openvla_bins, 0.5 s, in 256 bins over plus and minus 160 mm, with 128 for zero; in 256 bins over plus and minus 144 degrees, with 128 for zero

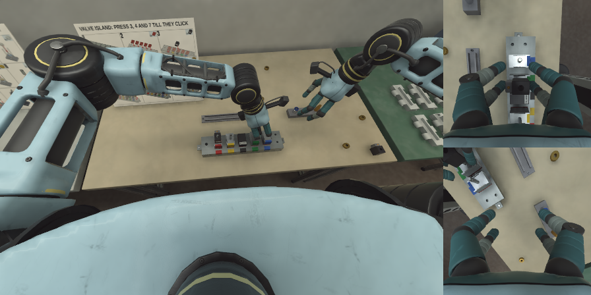R 293 -142 499, -20 30 93, 40 -84 36, 67, tips 19 -42 131, 19 42 131, -19 41 131, -19 -41 131. L 144 -70 522, 43 33 84, 7 91 -40, 35, tips 19 26 131, 19 -26 131, -19 -26 131, -19 27 131. Base. Camera 568, 0 -40 -92

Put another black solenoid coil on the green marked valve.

128 128 128 128 128 128 153 128 128 128 128 128 128 128 128 128 128 128 128 128 132 136 128 128 128 81 128 128 128 128 128 128 128 128 128 128 127 127 128 128 128
